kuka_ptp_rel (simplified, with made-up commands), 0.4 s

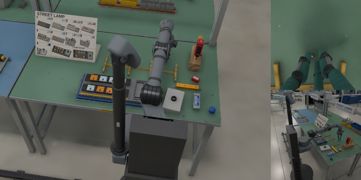R joints -18 22 70 30 -32 90 107, 749 -15 30, 8 -9 -99, 69 -71 12, 21. Torso joints 688. Base. Camera -782 36 1453, 65 6 -76, 14 -99 3

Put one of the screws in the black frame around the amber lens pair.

PTP_REL {A1 -0.74, A2 1.07, A3 0.88, A4 0.30, A5 0.63, A6 -1.55, A7 0.38}
